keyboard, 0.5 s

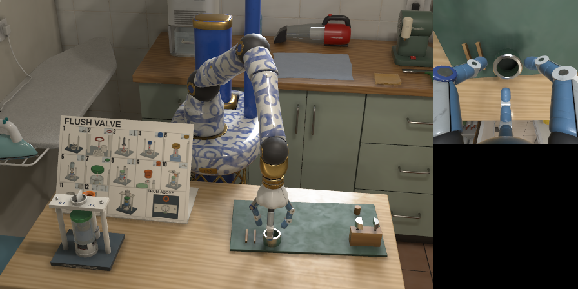R 141 1042 1307, 0 100 -1, 78 -1 -62, 63, tips 0 -40 147, 34 20 147, -34 20 147. Base. Camera 1102, -1 51 86, 100 1 0

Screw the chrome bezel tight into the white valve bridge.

> d3 f11
